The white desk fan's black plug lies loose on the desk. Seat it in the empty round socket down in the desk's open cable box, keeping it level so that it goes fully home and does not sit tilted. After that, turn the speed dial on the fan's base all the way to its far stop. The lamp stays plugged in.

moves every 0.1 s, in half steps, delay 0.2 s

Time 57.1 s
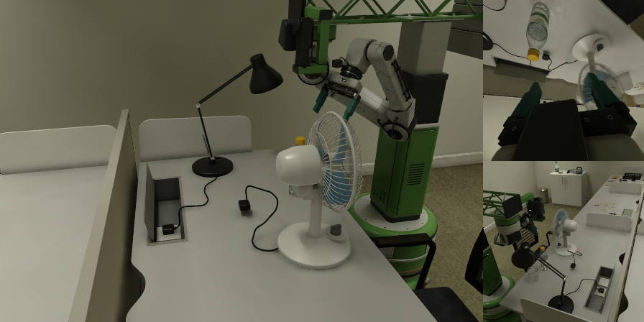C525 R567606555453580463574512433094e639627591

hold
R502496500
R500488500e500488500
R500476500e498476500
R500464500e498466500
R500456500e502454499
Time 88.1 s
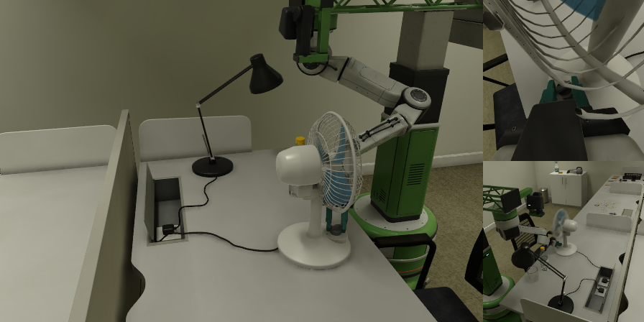C525 R565670490482557420403500522031e641604577

R498500501500536500500
R498500501500538500500
R497500503500538500500
R497500503500538498500
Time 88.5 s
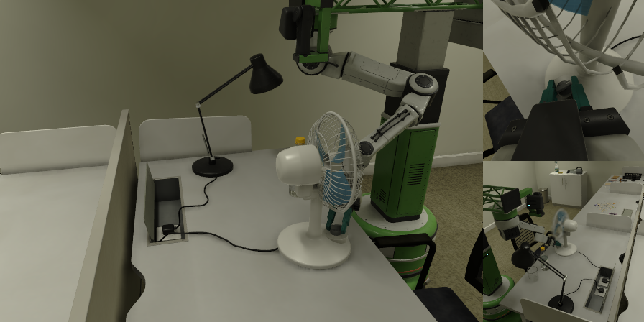C525 R564670491461557427412500547031e644592574

R497500503500538498500
R497500503500538498500
R497500503500538498500
R497500503500538498500
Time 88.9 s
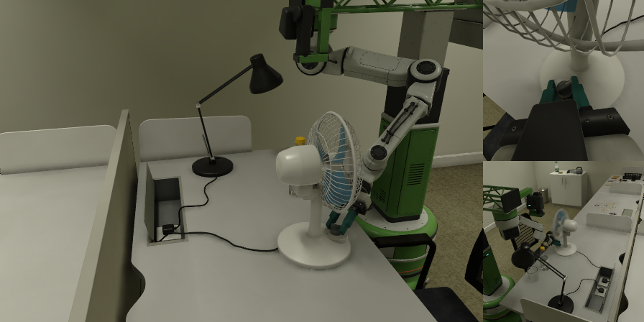C525 R564670491442557442429500570031e643579567

R499500504500538500500
R499500504500538500500
R499500504500538500500
R499500504500536498500
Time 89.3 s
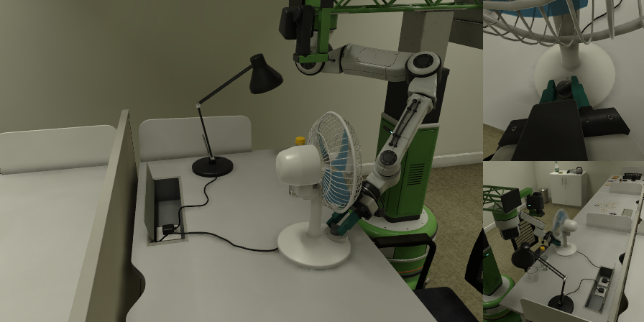C525 R563670492428557461452500588031e638572559

R499500504500536498500e480502474
R499500504500538500500
R499500504500538500500
R499500504500538500500
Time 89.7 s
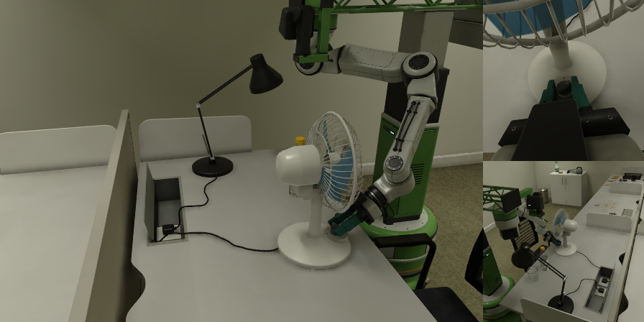C525 R563670492420557483479500598031e633571553

R499500504500538500500
R499500504500538500500
R499500504500536500500
R499500504500536500500
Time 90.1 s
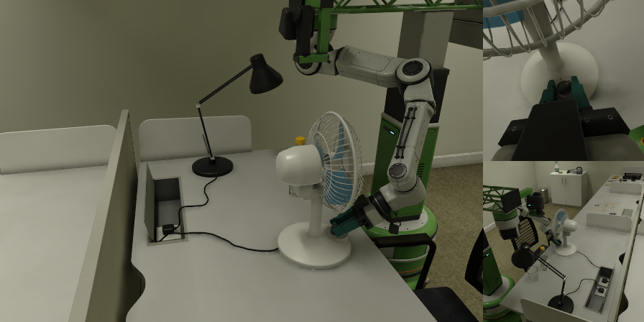C525 R563670493418557507508500600031e627574547

R499500504500538500500
R500500502500538500500
R500500502500538500500
R500500502500536500500
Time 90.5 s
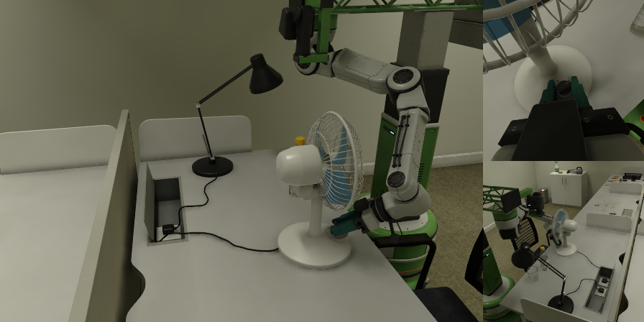C525 R563670494423557529536500593031e618579540

R500500502500534500500
R500500502500530500500
R500500502500524498500
R500500502500518498500
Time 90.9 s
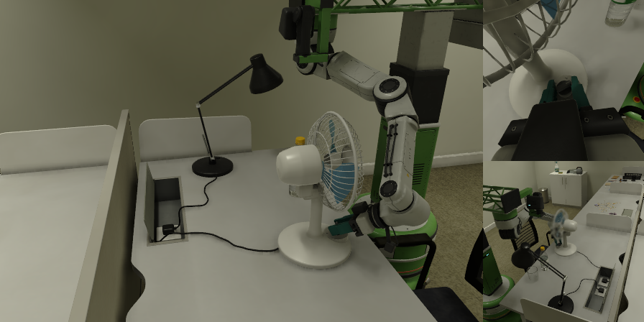C525 R564670494434557549560500580031e607584534

R498500501500512500500
hold
hold
hold
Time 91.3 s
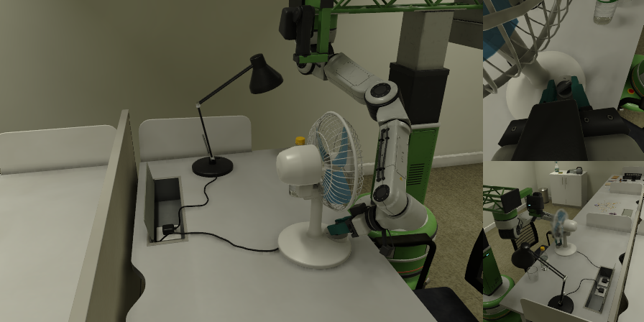C525 R564670495440557556568500573031e601587531

R498500500500500500517
hold
hold
hold
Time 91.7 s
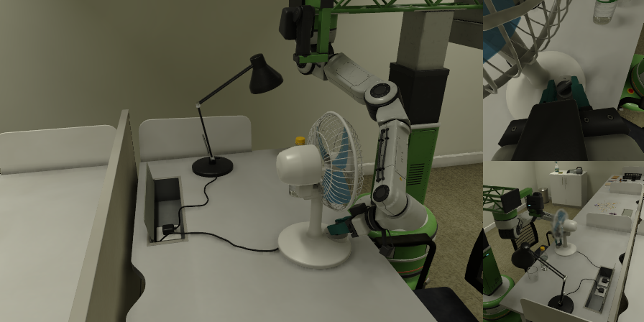C525 R564670495440557557569500573031e600587531

hold
hold
R505496497498498500500
R516486487
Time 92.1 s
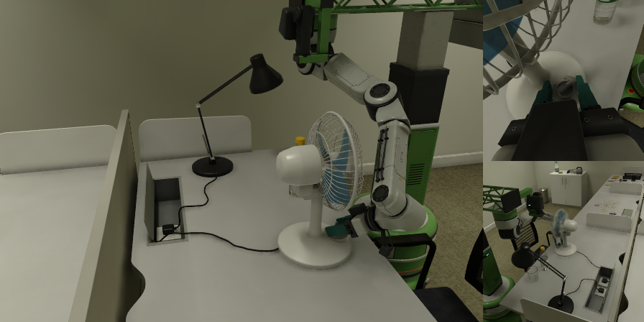C525 R563670495440557557569500573048e600587531

R528474478499496498500
R537462470497492495500
R545454470495484495500
R544454474494478492500
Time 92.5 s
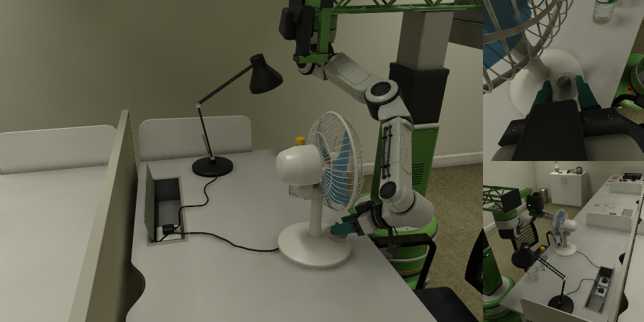C525 R567666491440559554567500575048e601586531

R540458481494478490500
R530466487494480492500
R522476493495482495500
R516484496497488497500
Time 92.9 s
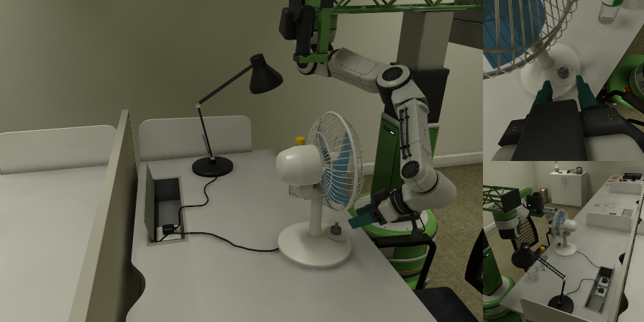C525 R576656486436564542555499584048e609576533

R509488496498492500500
hold
hold
hold
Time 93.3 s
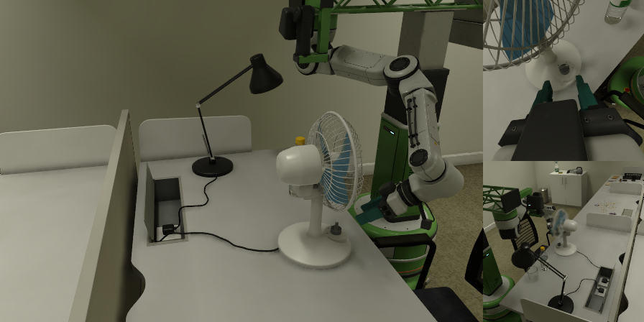C525 R579653485434567535547500588048e614570537

hold
hold
hold
hold
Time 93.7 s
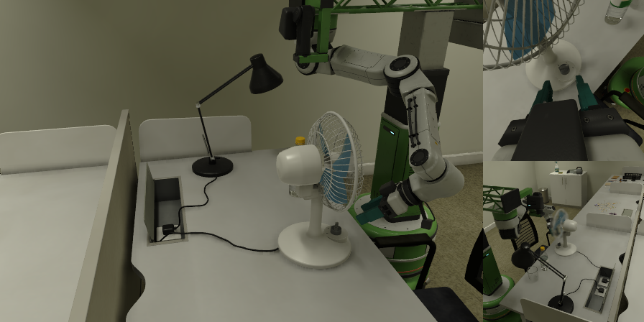C525 R579653485434566535547500588048e614570537

hold
hold
hold
hold
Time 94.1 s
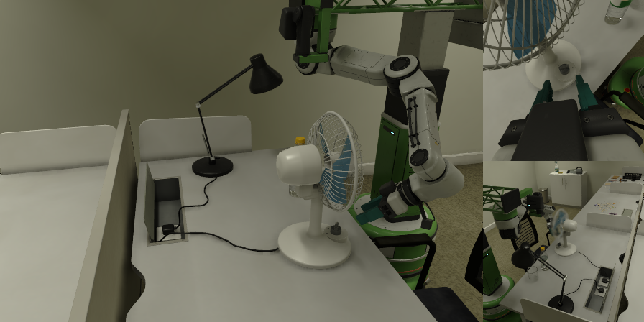C525 R579653485434566535547500588048e614570537

hold
hold
hold
hold
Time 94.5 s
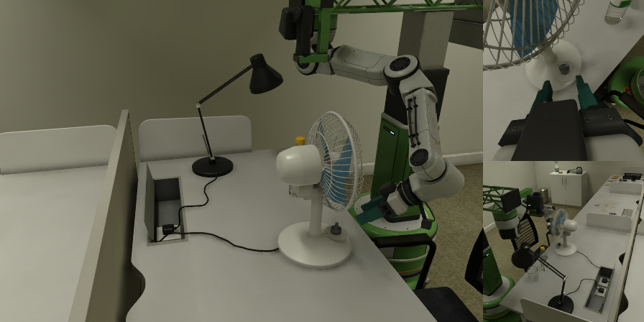C525 R579653485434566535547500588048e614570537

hold
hold
hold
hold
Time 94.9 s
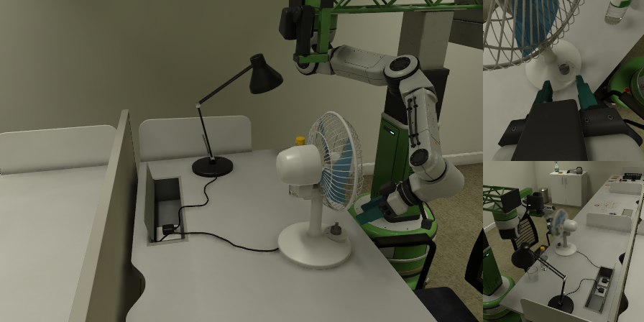C525 R579653485434566535547500588048e614570537

hold
hold
hold
hold
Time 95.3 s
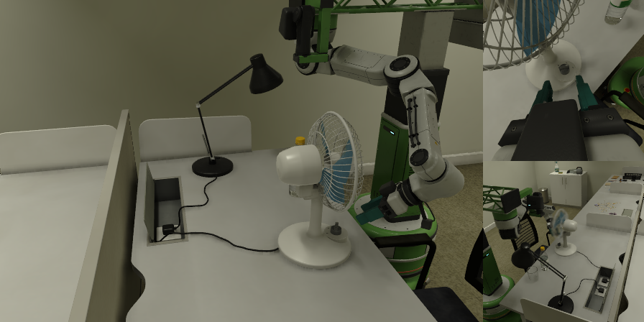C525 R579653485434566535547500588048e614570537

hold
hold
hold
hold
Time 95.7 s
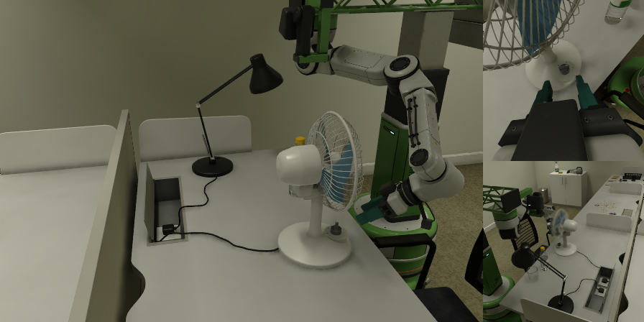C525 R579653485434566535547500588048e614570537

hold
hold
hold
hold
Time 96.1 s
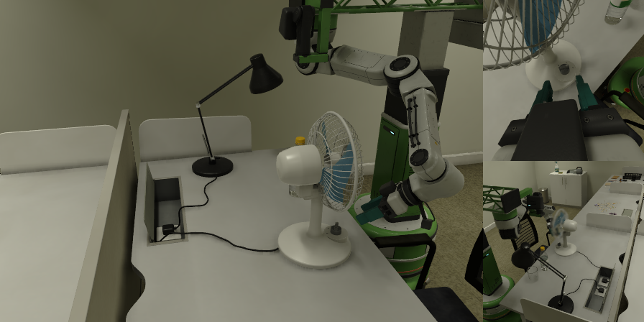C525 R579653485434566535547500588048e614570537

hold
hold
hold
hold
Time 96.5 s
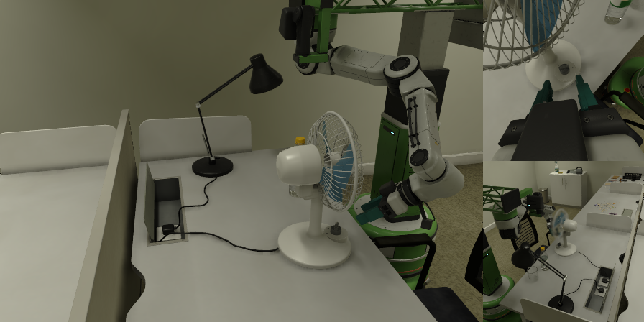C525 R579653485434566535547500588048e614570537

hold
hold
hold
hold
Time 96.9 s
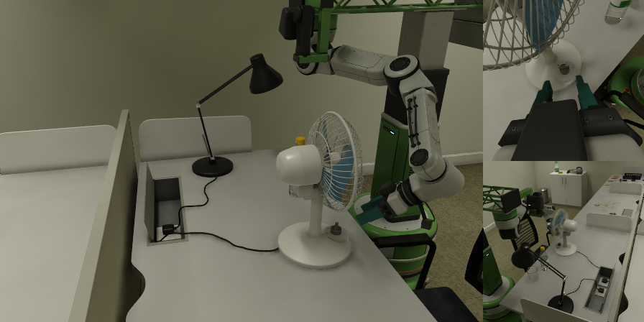C525 R579653485434566535547500588048e614570537

hold
hold
hold
hold
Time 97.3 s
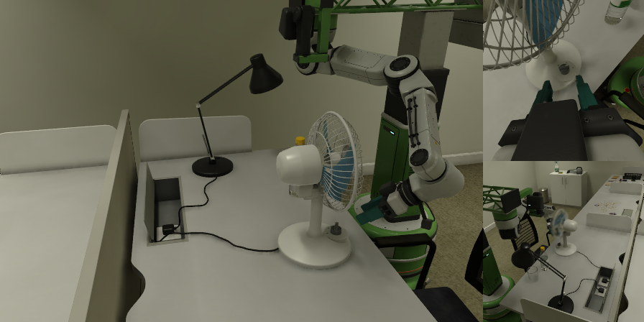C525 R579653485434566535547500588048e614570537

hold
hold
hold
hold
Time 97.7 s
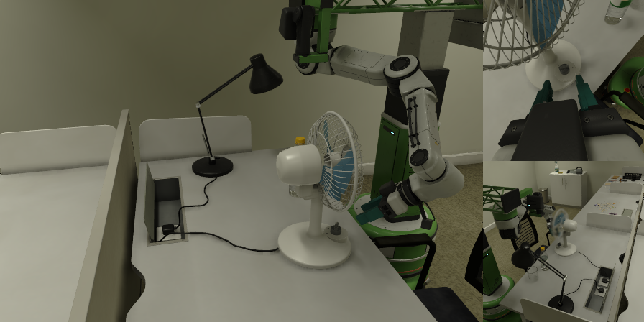C525 R579653485434566535547500588048e614570537

hold
hold
hold
hold
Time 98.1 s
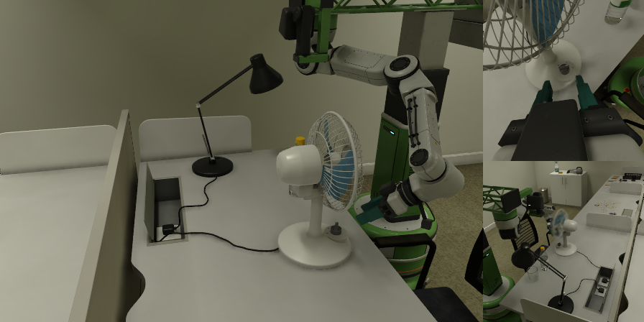C525 R579653485434566535547500588048e614570537

hold
hold
hold
hold
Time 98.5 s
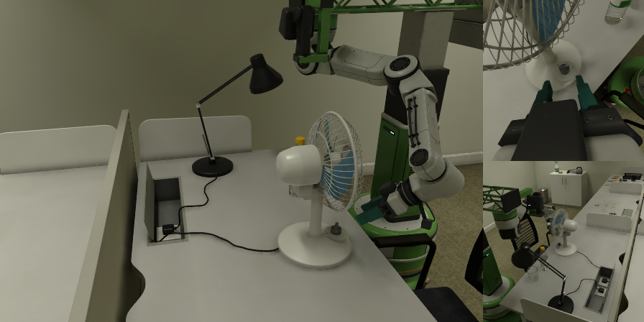C525 R579653485434566535547500588048e614570537

hold
hold
hold
hold
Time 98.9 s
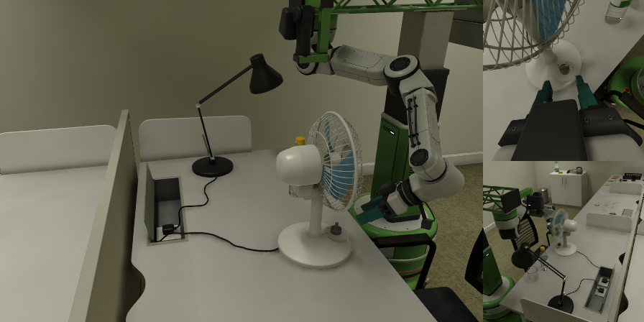C525 R579653485434566535547500588048e614570537

hold
hold
hold
hold
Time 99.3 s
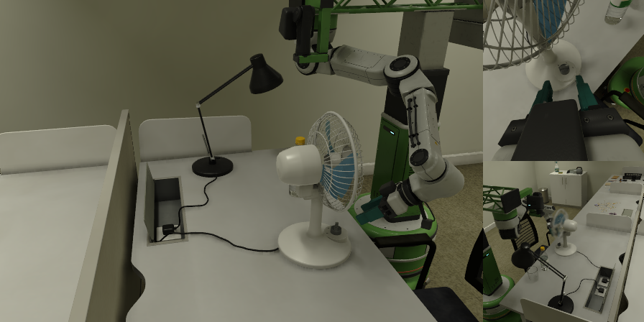C525 R579653485434566535547500588048e614570537

hold
hold
hold
hold
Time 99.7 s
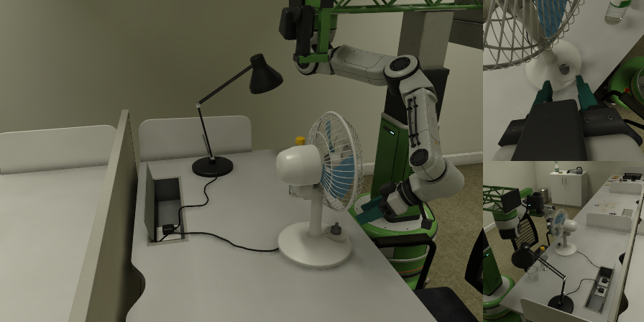C525 R579653485434566535547500588048e614570537

hold
hold
hold
hold
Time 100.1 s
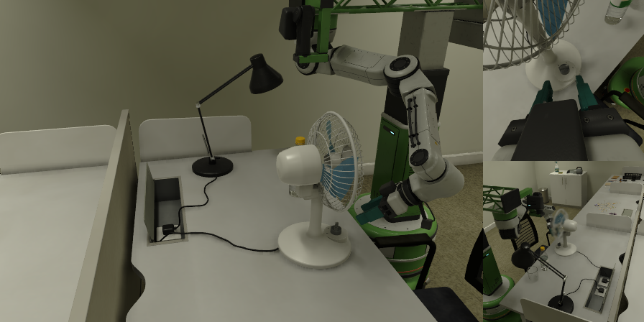C525 R579653485434566535547500588048e614570537

hold
hold
hold
hold
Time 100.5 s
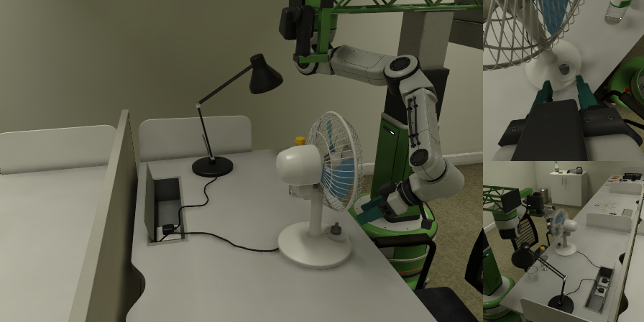C525 R579653485434566535547500588048e614570537

hold
hold
hold
hold
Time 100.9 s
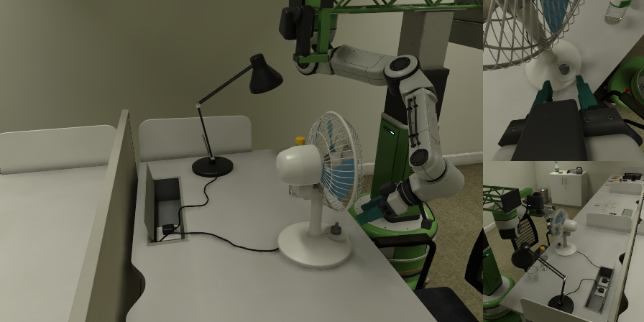C525 R579653485434566535547500588048e614570537

hold
hold
hold
hold
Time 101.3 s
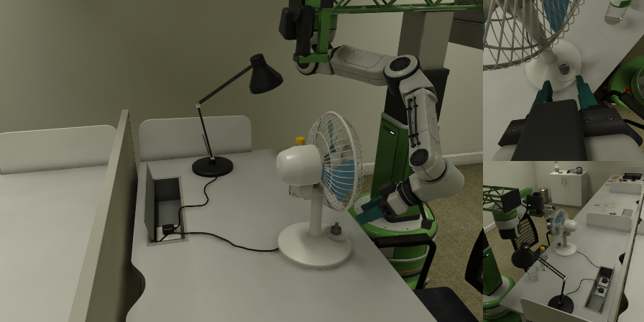C525 R579653485434566535547500588048e614570537

done
